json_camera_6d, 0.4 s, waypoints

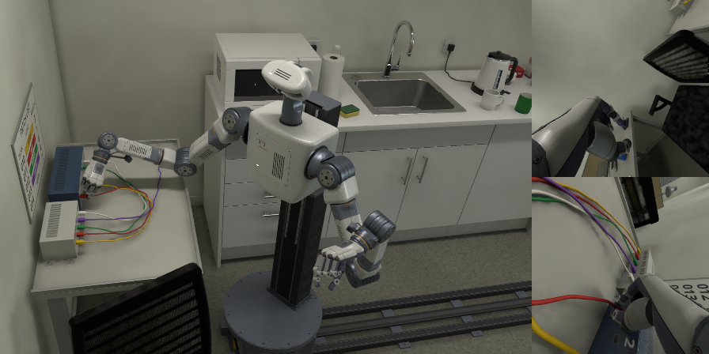R -691 70 1979, -56 74 38, 23 58 -78, 0, tips 18 38 124, 19 53 126, 6 45 63, -10 41 57, -22 41 51. L 163 294 1396, -30 95 -3, 87 29 39, 15, tips 15 -26 124, 15 -69 125, 6 -44 74, -10 -41 66, -22 -39 59. Base. Camera 1303, 8 -82 -57
{"right": {"position": [-0.691, 0.070, 1.979], "rotation": [0.794, 0.354, 0.495, 0.231, 0.577, -0.784], "gripper": 0.000, "thumb": [0.018, 0.038, 0.124], "index": [0.019, 0.053, 0.126], "middle": [0.006, 0.045, 0.063], "ring": [-0.010, 0.041, 0.057], "little": [-0.022, 0.041, 0.051]}, "left": {"position": [0.163, 0.294, 1.396], "rotation": [-0.384, -0.090, 0.919, 0.873, 0.288, 0.394], "gripper": 0.015, "thumb": [0.015, -0.026, 0.124], "index": [0.015, -0.069, 0.125], "middle": [0.006, -0.044, 0.074], "ring": [-0.010, -0.041, 0.066], "little": [-0.022, -0.039, 0.059]}, "base": [0.000, 0.000, 0.000]}

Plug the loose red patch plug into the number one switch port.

{"right": {"position": [-0.685, 0.070, 1.979], "rotation": [0.787, 0.368, 0.495, 0.225, 0.576, -0.786], "gripper": 0.000, "thumb": [0.018, 0.061, 0.114], "index": [0.020, 0.030, 0.115], "middle": [0.006, 0.045, 0.063], "ring": [-0.011, 0.042, 0.056], "little": [-0.022, 0.042, 0.050]}, "left": {"position": [0.160, 0.294, 1.395], "rotation": [-0.383, -0.090, 0.919, 0.875, 0.285, 0.392], "gripper": 0.015, "thumb": [0.015, -0.026, 0.124], "index": [0.015, -0.069, 0.125], "middle": [0.006, -0.044, 0.074], "ring": [-0.010, -0.041, 0.066], "little": [-0.021, -0.039, 0.059]}, "base": [0.001, 0.000, 0.000]}
